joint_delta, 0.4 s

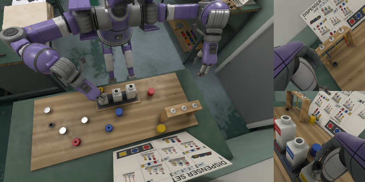R joints 132 74 -94 122 95 -54 23, 467 -182 124, -11 22 -97, 87 50 1, 20, tips 15 29 124, 24 64 126, 6 65 125, -10 41 60. L joints 149 78 -88 112 91 -81 26, 485 318 239, -1 0 -100, -98 17 0, 50, tips 15 -14 124, 24 -79 125, 7 -79 126, -10 -40 66. Torso joints 344. Base. Camera 769 -112 766, -39 17 -90, 26 96 7

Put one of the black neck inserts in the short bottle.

R509488497526430475539485t500505499i500499500m500498499r500500500 Lt500500500i500500500m500500500r500499499
